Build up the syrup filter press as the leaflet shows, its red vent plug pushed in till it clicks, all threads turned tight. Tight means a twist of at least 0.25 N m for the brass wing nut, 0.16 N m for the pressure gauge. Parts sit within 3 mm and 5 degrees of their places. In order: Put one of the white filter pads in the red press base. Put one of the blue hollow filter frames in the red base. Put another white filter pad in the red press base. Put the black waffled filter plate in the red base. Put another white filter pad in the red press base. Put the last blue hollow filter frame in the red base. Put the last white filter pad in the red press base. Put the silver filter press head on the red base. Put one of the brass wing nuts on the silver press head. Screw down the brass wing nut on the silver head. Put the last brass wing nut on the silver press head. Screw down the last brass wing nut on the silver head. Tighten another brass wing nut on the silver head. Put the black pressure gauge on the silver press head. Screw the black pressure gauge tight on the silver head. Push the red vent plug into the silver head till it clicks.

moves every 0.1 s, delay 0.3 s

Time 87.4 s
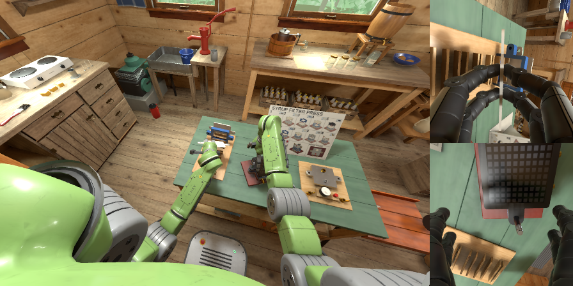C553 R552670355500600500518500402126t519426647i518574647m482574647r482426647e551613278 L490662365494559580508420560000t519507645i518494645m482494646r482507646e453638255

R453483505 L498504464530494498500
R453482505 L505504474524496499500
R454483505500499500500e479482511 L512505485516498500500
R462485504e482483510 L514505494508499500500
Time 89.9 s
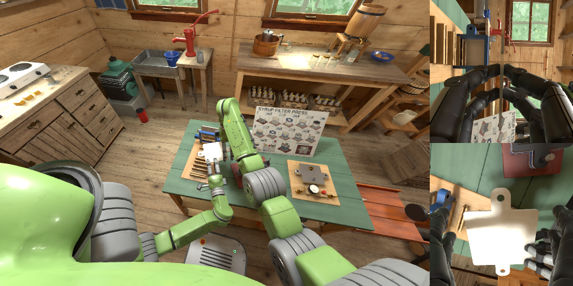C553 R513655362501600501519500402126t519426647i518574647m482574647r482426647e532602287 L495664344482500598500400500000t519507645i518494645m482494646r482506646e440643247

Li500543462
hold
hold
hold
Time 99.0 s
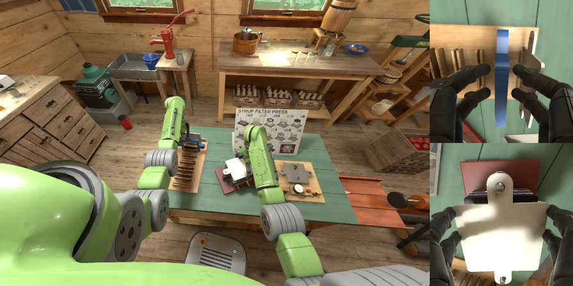C554 R539676344500600500534500406114t519435648i518565648m482565648r482435648e546618266 L451675389500600500514500599027t519522647i518478647m482478646r482522646e452613312

hold
hold
R500500498
hold
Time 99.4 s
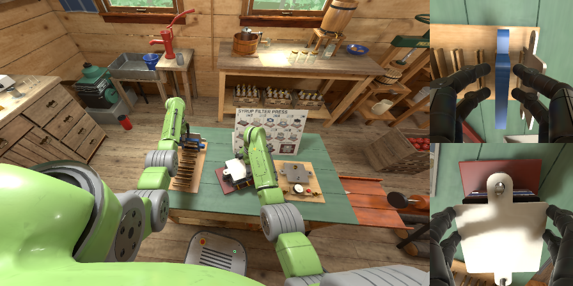C553 R539677344500600501534501406114t519435648i518565648m482565648r482435648e546618267 L452676390500600500514500599027t519522647i518478647m482478646r482522646e452613312

L500498498
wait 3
R499501499501500497500
R498501499501500495500
R499500498501500496500
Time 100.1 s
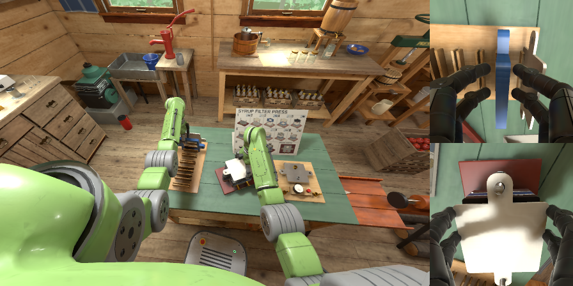C553 R539677344500600501534501406114t519435648i518565648m482565648r482435648e546619266 L451676389500600500514500599027t519522647i518478647m482478646r482522646e452614312

R500500497
hold
R501500497
R502500497
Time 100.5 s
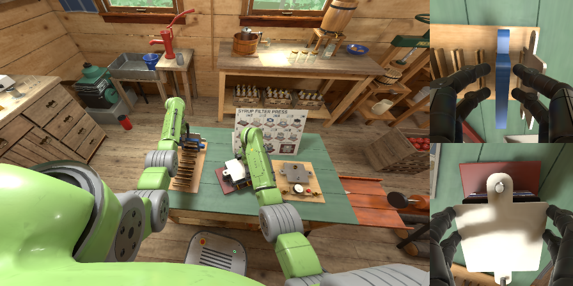C553 R539678344504600501533500406114t519435648i518564648m482565648r482435648e545619266 L451676389500600500514500599027t519522647i518478647m482478646r482522646e452613312

R503500498
R502500500
L501499498
R501499500
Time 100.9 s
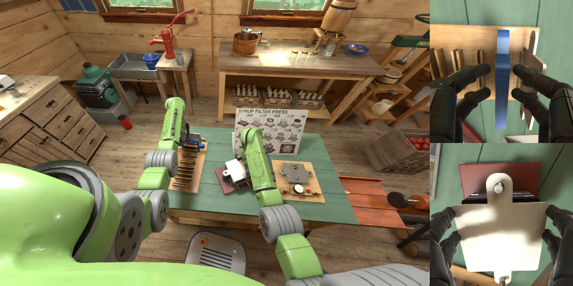C554 R539678344505600502533500406114t519434648i518564648m482564648r482435648e545619265 L451676389500600500514500599027t519522647i518478647m482478646r482522646e452614312

R500499500
hold
R500499498
R500498497
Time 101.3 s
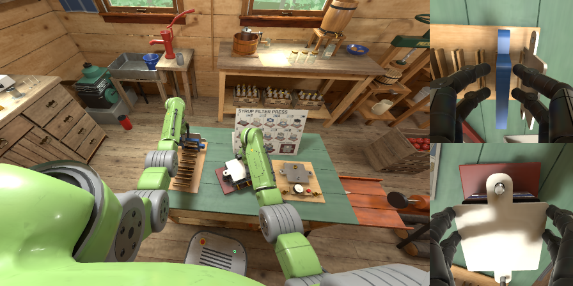C553 R539678344505600502533500406114t519434648i518564648m482564648r482435648e545619266 L451676389500600500514500599027t519522647i518478647m482478646r482522646e452614312

hold
hold
hold
hold
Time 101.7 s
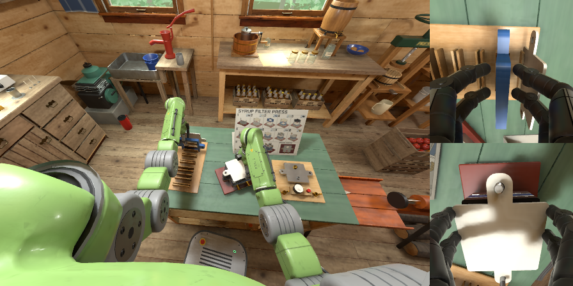C553 R539678344505600502533500406114t519434648i518564648m482564648r482435648e545619266 L451676389500600500514500599027t519522647i518478647m482478646r482522646e452614312

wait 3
R501502498500500501500 Lt500496500i500503500m500503500r500497500
R501505498 Lt500495500i500505500m500504500r500496500
R501508498500500502500 Lt500495500m500504500r500496500
R501510498499499502500 Lt500495500i500505500m500504500r500496500
R501510498499499502500 Lt500495500i500505500m500504500r500496500
R500509498500500502500 Lt500495500i500505500m500504500r500496500
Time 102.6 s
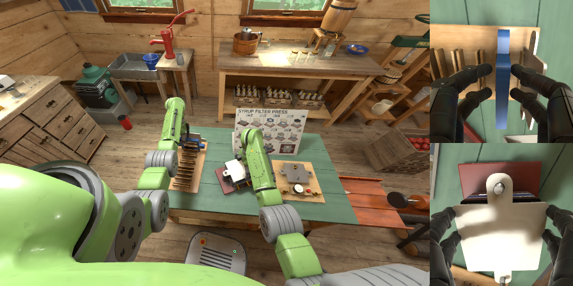C553 R539679344504600502533500406114t519434648i518564648m482564648r482435648e545619266 L451676389500600500514500599021t519518647i518481647m482480646r482520646e452614312

R500506498 Lt500500499i500500499m500504500r500496500
R500504498 Li500500499m500499500r500495500
Lt500491497i500512496m500510497r500491497
Lt500476489i500531484m500529485r500472485
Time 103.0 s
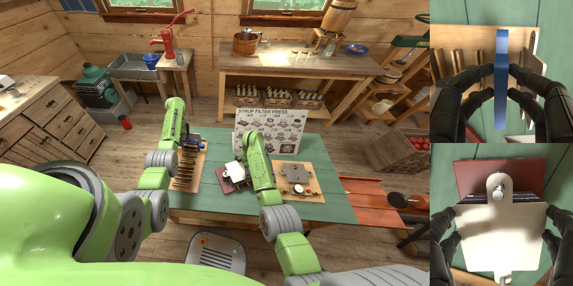C554 R539684344501600501533500406114t519434648i518564648m482564648r482435648e546621266 L451676389500600500514500599015t519515648i518484647m482483647r482516647e452614312

Lt500466480i500546469m500545470r500457469
Lt500464476i500549463m500547464r500454464
Rt500518502i500473503m500473503r500529503 L500497499r500455466
Rt500506501i500491502m500491502r500510502 L500492499t500465477m500546465
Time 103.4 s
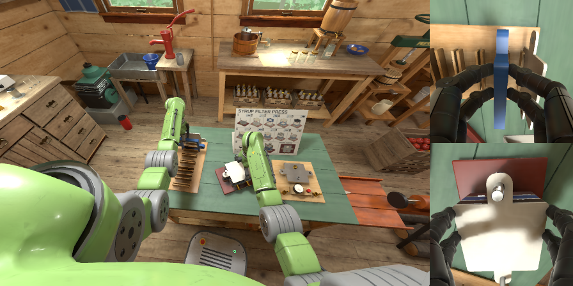C553 R539684344501600501533501406114t519434648i518564648m482564648r482435648e546621266 L451676389500600500514500599012t519513646i518485646m482485646r482513646e452614312

Rt500499500i500501500m500501500r500499500 L501486498
R501500498t500499500i500501500m500501500r500499500 L501479498501500500500
R501499498t500499500i500502500m500502500r500499500 L503474497502500500500
R500497499t500499501i500502501m500502501r500499501 L511476490509499500500
R500495499t500495500i500504500m500503500r500497500 L521480481517498499500
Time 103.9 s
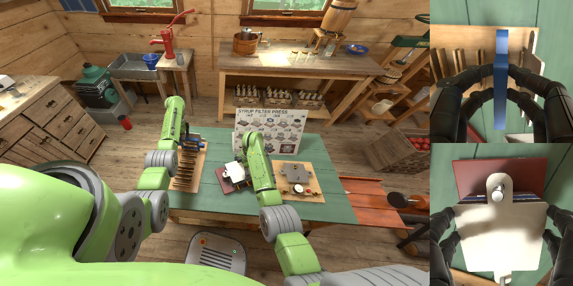C553 R539684344501600501533501406116t519433648i518565648m482566648r482433648e546621266 L451673389500600500514500599011t519512646i518485646m482486646r482512645e452613312

R500490499t500494500i500504500m500504500r500496500 L529484473523498498500
R500485501t500496499i500504499m500504499r500496499 L534486469527498498500
R497482506500502500500i500503499m500504499 L536488468529498498500
R494481512500503500500i500502499m500502499 L536489469530498498500
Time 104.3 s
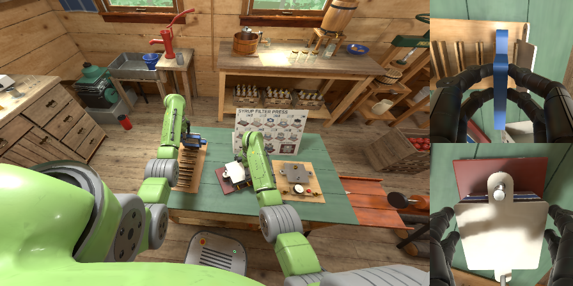C554 R539684344501600501534500406123t519430648i518569648m482569648r482431648e546621265 L456664385500599514512486598011t519512646i518485646m482486646r482512645e454617300

R491479520500505500500 L535490470530498498500
R488479525500506500500r500499500 L534491472530498498500
R486478528500507500500 L528497475531498498500
R485478529500507501500 L522503478531498498500
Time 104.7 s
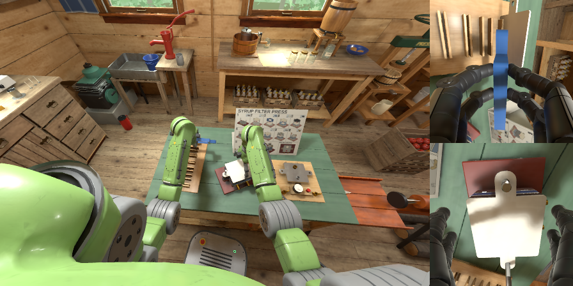C553 R537676348501600501531501405126t519426647i518573647m482573647r482427647e545618271 L471658375501584554508446584011t519512646i518485646m482486646r482512645e456631270

R485478528500507501500 L515508483530499498500
R487480527500507500500 L511513486528499498500
R486482524501507500500 L509515488527499498500
R484484520501506501500t499500500 L510516489527499499500
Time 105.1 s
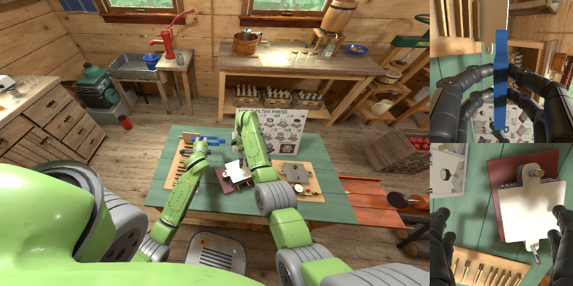C553 R531667360501600500522500402126t519426647i518574647m482573647r482426647e542610283 L483655365500553585504415553011t519512646i518486646m482486646r482513645e447637244

R482485515501506501500 L513515490523500499500
R480487511501506500500 L518511493516501499500
R479491505501506500500 L519508496510501499500
R481495498500505500500 L515505497
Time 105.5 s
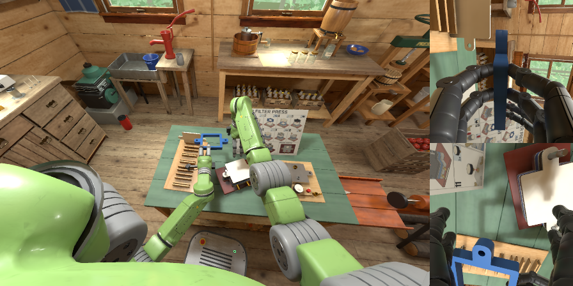C553 R525660370500600499512499401126t519426647i518574647m482573647r482426647e538600295 L487661360498516599501401516011t519512646i518486646m482486646r482513645e440641239

R486498495500503501500 L510503498
R493499496
hold
L501499499
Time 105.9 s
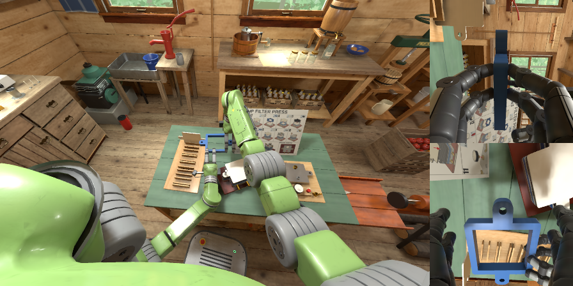C553 R516656373500600499503499400126t518426647i518574647m482573647r482426647e533596298 L493664358499500600500400500011t519512646i518486646m482486646r482513645e441643243

Li500548463m500546467r500456468
hold
hold
R497501498
R494505498501501499500
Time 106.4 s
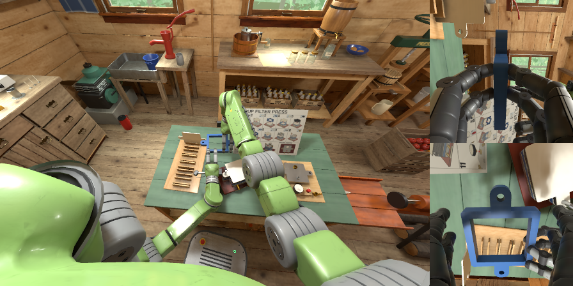C553 R514656373500600499502499400126t518426647i518574647m482573647r482426647e533597298 L495665358499500600500400500011t519512646i518486646m482486646r482513646e442644244

R492509499
R492512499501501499500
R494510499
R497507499
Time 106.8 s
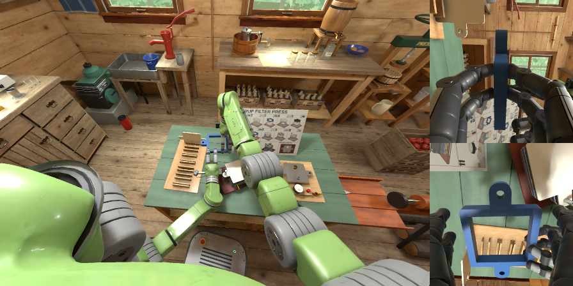C553 R512658373500600500501500400126t518426647i518574647m482573647r482426647e532597298 L495665358499500600500400500011t519512646i518486646m482486646r482513646e442644244

R499503499
hold
hold
Rt500502500i500498500m500498500r500502500
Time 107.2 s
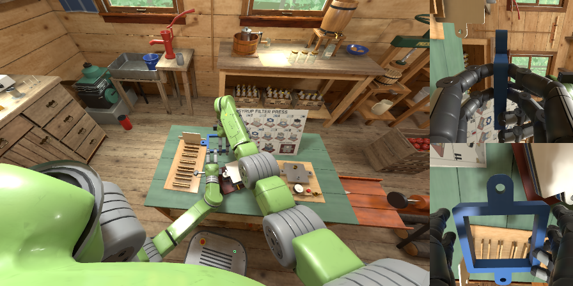C553 R510662373501600500500500400126t518426647i518574647m482573647r482426647e530599298 L495665358499500600500400500011t519512646i518486646m482486646r482513646e442644244

R501499498t500508500i500492500m500493500r500508500
Rt500512500i500488500m500489500r500512500
Ri500493500m500493500r500508500
Rt500503501i500492502m500493502r500507502
Rt500513504i500477505m500477505r500522505
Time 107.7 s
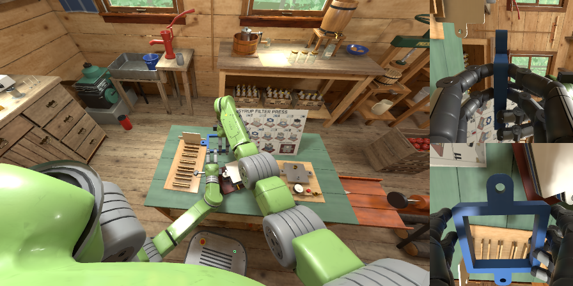C553 R510662373501600501500501400121t518431647i518568647m482569647r482431647e530599298 L495665358499500600500400500011t519512646i518486646m482486646r482513646e442644244

Rt500523504i500462504m500462504r500537504
Rt500525503i500462503m500462503r500538503
hold
Rm500464502
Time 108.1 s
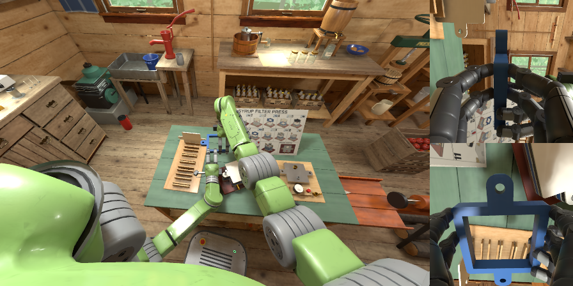C553 R510662373501600501500501400115t518434648i518565648m482565648r482434648e530599298 L495665358499500600500400500011t519512646i518486646m482486646r482513646e442644244

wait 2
Lt500479489i500531483m500529485r500473486
Lt500498499i500504499m500503499r500497499
Lt500501500i500499500m500499500r500501500
Lt500501500i500499500m500499500r500501500
Lt500501500i500499500m500499500r500501500
Lt500502500i500499500m500499500r500502500
Lt500506500i500495500m500495500r500506500
Lt500506500i500494500m500494500r500506500
hold
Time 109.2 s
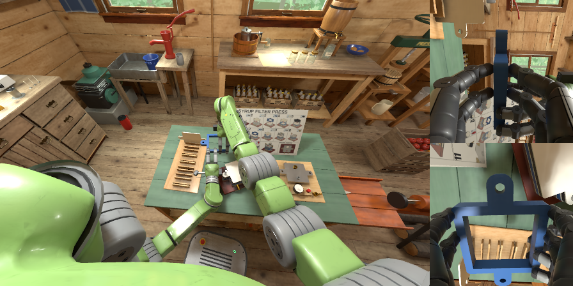C553 R510662373501600500500500400114t518435648i518564648m482565648r482435648e530599298 L495665358499500600500400500017t519515646i518483647m482483646r482515646e442644244

Li500499500m500499500
hold
Lr500501500
L501500497
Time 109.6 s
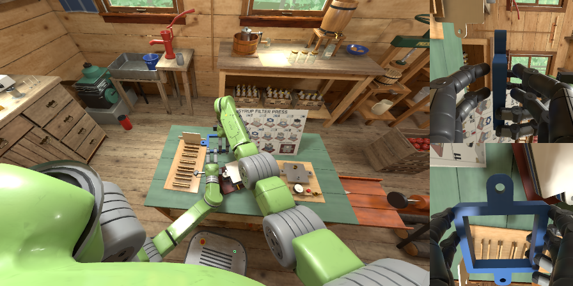C553 R510662373501600500500500400114t518435648i518564648m482565648r482435648e530599298 L495665358499500600500400500028t519521646i518478647m482478646r482521646e442644244

R502499499 L500499496
L498499493
L494499486
R504498497 L489500488495500501500
R511499496500499500500 L483500501486500502500
R519500491500497501500 L479500514479500502500
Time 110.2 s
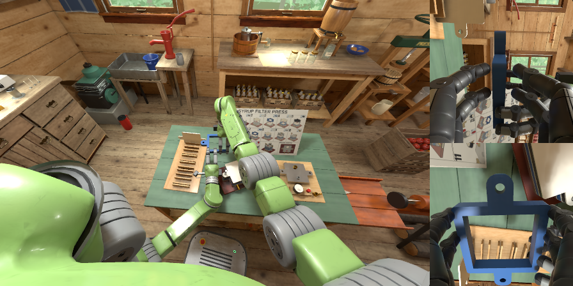C553 R510662373501600501500501400114t518435648i518564648m482565648r482435648e530599298 L494664357499500600500400500027t519522646i518478647m482478646r482522646e441643243

R524502483500495501500 L478499523476500502500
R526504476500493500500e514514477 L479498527475500502500e512498501
R527505472499491500500 L479499529474500502500
R527506468499489500500 L479499531472501502500
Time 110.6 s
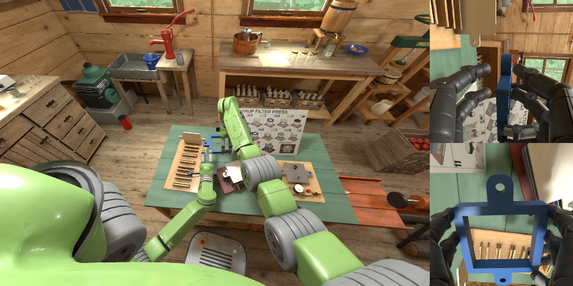C553 R515662372501600501502501400114t518435648i518564648m482565648r482435648e533601296 L487666358499519598502402519027t519522646i518478647m482478646r482522646e439641238

R529507466499488500500 L478500533470502502500
R530507463499487500500 L476500536467503501500
R528506465499488500500 L474501538465503501500
R523505473499491500500 L473500539465503501500
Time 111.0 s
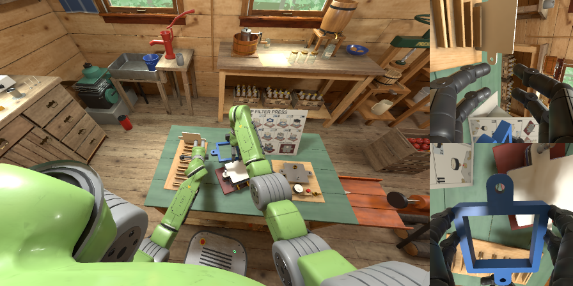C553 R526665360500600501516501401114t518435648i518564648m482565648r482435648e539609284 L477667371498554584504416554027t519522646i518478647m482478646r482522646e450640246

R514503482499494499500 L473499537468503501500
R506501492 L476499531472502501500
R501500497 L478501527475502501500
L481500524478502501500
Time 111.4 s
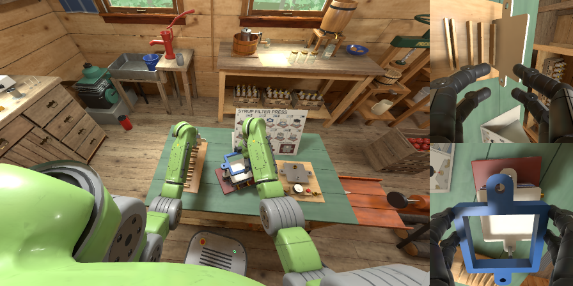C553 R537668347499600501532501405114t518435648i518564648m482565648r482435648e545614270 L465669387500588548509452587027t519522646i518478647m482478646r482522646e456632282

L485499521482502500500
L491497513488501500500
L496497504
hold
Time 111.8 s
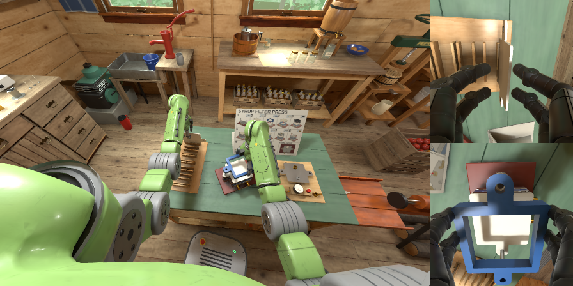C554 R539668344500600501534500406114t518435648i518564648m482565648r482435648e546615267 L456670398500599511513489599027t519522646i518478647m482478646r482522646e454613314

hold
hold
L501499499500500500500
hold
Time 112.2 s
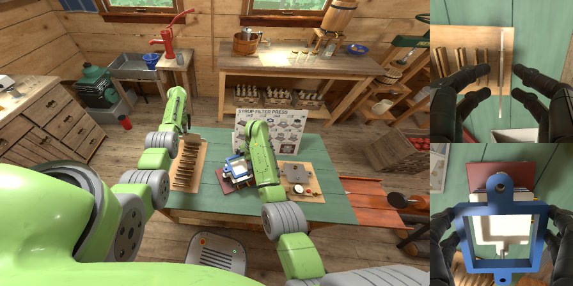C554 R539668344501600500534500406114t518435648i518564648m482565648r482435648e546615266 L453670402500600500514500599027t519522646i518478647m482478646r482522646e453603324

R501500500
hold
hold
hold
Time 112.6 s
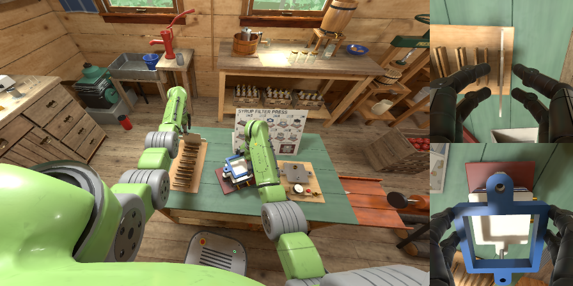C553 R539668344501600500534500406114t518435648i518564648m482565648r482435648e546615267 L453670402500600500514500599027t519522646i518478647m482478646r482522646e453603324

R500500498 L501499497
R500502498500500501500 L501501498
R501503499 L501503498
R501504499 L501504498
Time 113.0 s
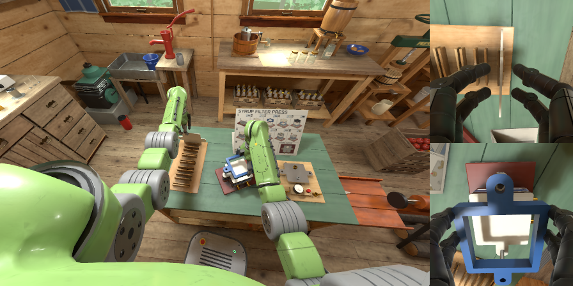C553 R539668344501600500534500406114t518435648i518564648m482565648r482435648e546615267 L453670402500600500514500599027t519522646i518478647m482478646r482522646e453603324

R500504499501501500500 L500504497
R500505498 L500504498
R501504498 L500504498
R501504498 L501504498
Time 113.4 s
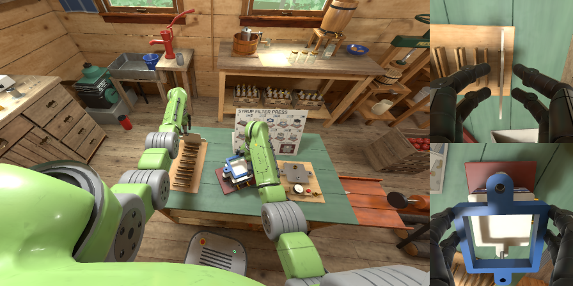C553 R539670344500600500534500406114t518435648i518564648m482565648r482435648e546615267 L453672402500600500514500599027t519522646i518478647m482478646r482522646e453603324

R500504499 L501505498
R500505499 L501504498
R501505499 L500504498
R501503499 L500504498
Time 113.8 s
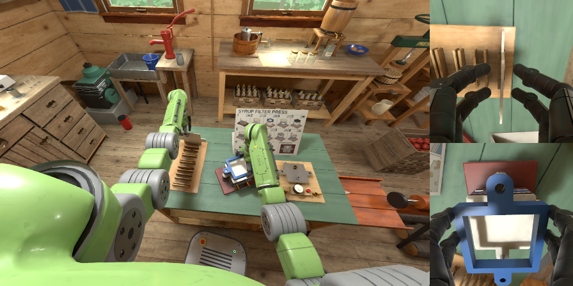C553 R539672344500600501534501406114t518435648i518564648m482565648r482435648e546617266 L453674402500600500514500599027t519522646i518478647m482478646r482522646e453604324

R500502499 L500502498
hold
hold
R501499498
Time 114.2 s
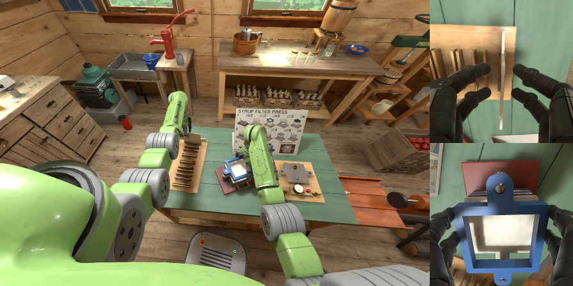C554 R539675344500600501534501406114t518435648i518564648m482565648r482435648e546618266 L453677402500600500514500599027t519522646i518478647m482478646r482522646e453604324

hold
R501500499 Lt500495500i500505500m500504500r500496500
R500503499
R500506498 Li500505500m500504500r500496500
R501507498 Lt500495500i500505500m500504500r500496500
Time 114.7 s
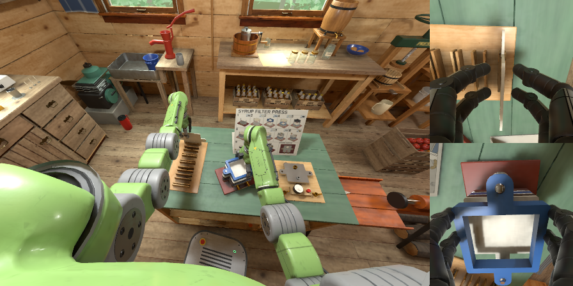C553 R539675344500600501534501406114t518435648i518564648m482565648r482435648e546618266 L453677402500600500514500599027t519522646i518478647m482478646r482522646e453605324

R501508499500499500500 Li500505500m500504500r500496500
R500508499 Lt500495500i500505500m500504500r500496500
R500506498 Lt500495500i500505500m500504500r500496500
R501504498 Lt500495500i500505500m500504500r500496500
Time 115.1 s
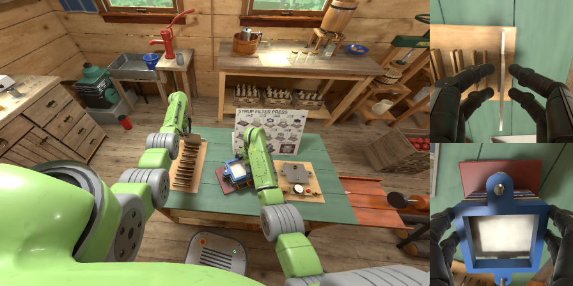C554 R539678344500600501534501406114t518435648i518564648m482565648r482435648e546619266 L453677402500600500514500599015t519515646i518484647m482483646r482517646e453605324

R501502498 Lt500495500i500505500m500504500r500496500
Lt500495500i500505500m500504500r500495500
Lt499500500i500501500m500505500r500495500
L501499498t500501500r500495500
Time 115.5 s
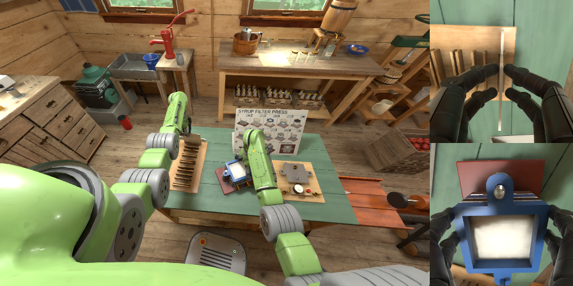C554 R539681344500600501534501406114t518435648i518564648m482565648r482435648e546620266 L453677402500600500514500599003t519509646i518490647m482488646r482513646e453605324

Lm500499500r500495500
Lt500491497i500512495m500509496r500491496
Lt500478488i500531482m500529483r500472483
R500499497 Lt500468478i500545465m500543467r500459466
Lt500466475i500547459m500546462r500456461
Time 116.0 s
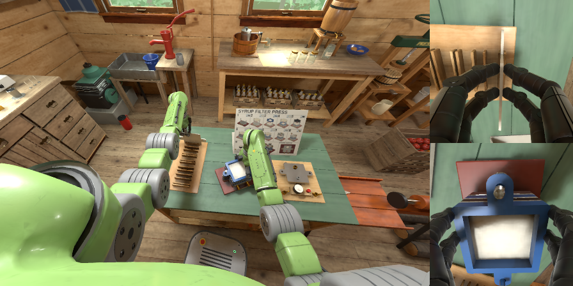C553 R539681344500600501534500406114t518435648i518564648m482565648r482435648e546620266 L453677402500600500514500599003t518509647i518491647m482491647r482508647e453605324

Lr500457463
L501498497m500544463
L501498497500500500500
Rt500518503i500473503m500473503r500529503 L500497498
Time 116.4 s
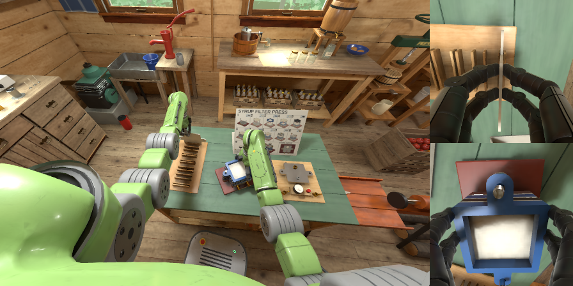C554 R539681344500600501534501406114t518435648i518564648m482564648r482435648e546620266 L453677401500600500514500599000t518506646i518493646m482493646r482506645e453605324

Rt500506501i500491502m500491502r500510502 L500493498
Rt500499500i500501500m500501500r500499500 L501486498
Rt500499500i500501500m500501500r500499500 L502478497
R500498498t500499500i500502500m500502500r500499500 L505474497502499500500
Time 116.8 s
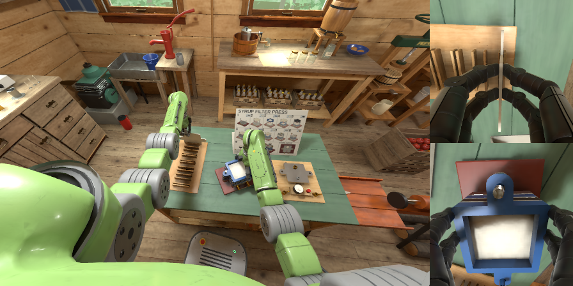C554 R539681344500600501534501406114t518434648i518565648m482565648r482435648e546620266 L453676401500600500514500599000t518506646i518493646m482493645r482506645e453604324

R500497498t500499501i500502501m500502501r500499501 L517477496510498501500
R500495499t500495500i500504500m500504500r500497500 L531483493518497501500
R500490499500500500500t500495500i500505500m500505500r500496500 L542488488524496501500
R498484500t500496499i500504499m500504499 L546491485528496501500
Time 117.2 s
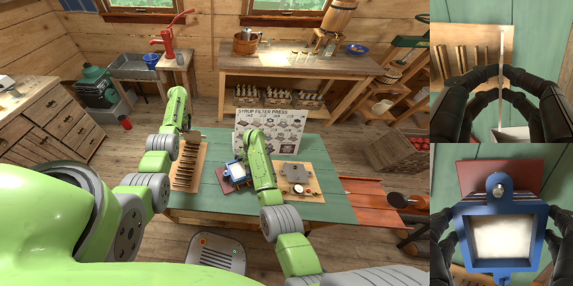C554 R539681344500600501534500406120t518431647i518567648m482567648r482432647e546620266 L455667401500600504513496599000t518505646i518493646m482493645r482506645e454604322

R491481504500501501500i500503499m500503499r500498499 L540496475530496501500
R484480509500503501500r500499499 L529499463530495500500
R477478513500504500500 L519501453530495500500
R471477515500505500500 L513502447530495501500
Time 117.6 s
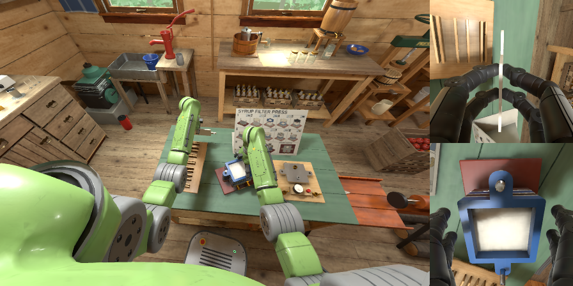C553 R538676344500600500534500406126t518426647i518572647m482572648r482427647e545619267 L472662397497592540508460591000t518505646i518493646m482493645r482506645e460620302

R468477517500505500500r500499500 L511503445530495501500
R467478517500505500500 L511504445530496501500
R468478517500505501500 L512504445530496502500
R471480516500504501500 L513505445530496502500
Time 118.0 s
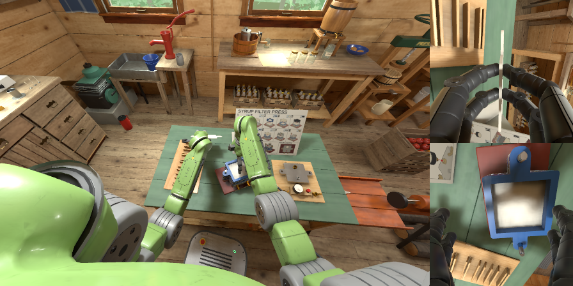C553 R527667351500600500528500404126t518426647i518574647m482574647r482427646e542613274 L480662378491566575502425566000t518505646i518493646m482493645r482506645e457636266

R477484513500503500500 L514505447530497501500
R483488509500503500500 L514504451529497501500
R492493504 L517504465522498500500
L520504480514499500500i500547459r500458464
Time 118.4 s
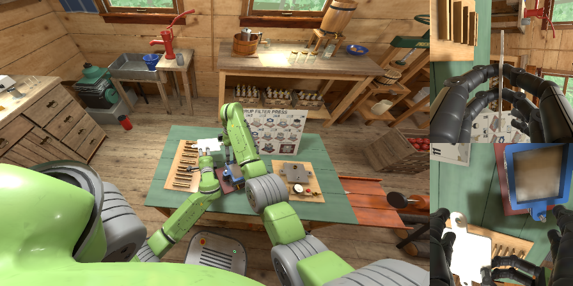C553 R514658359500600499521499402126t518426647i518574647m482574647r482426646e535606284 L484663355484528595500404529000t518505646i518493646m482493645r482506645e442639243

L518504491507499501500
L514503497
L508502500
hold
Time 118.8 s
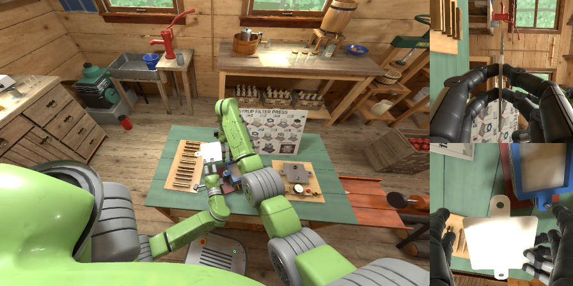C553 R511656360500600499519499402126t518426647i518574647m482574647r482426646e533603287 L491664342481501598500400501000t518505646i518493646m482493645r482506645e437641246

hold
hold
hold
hold
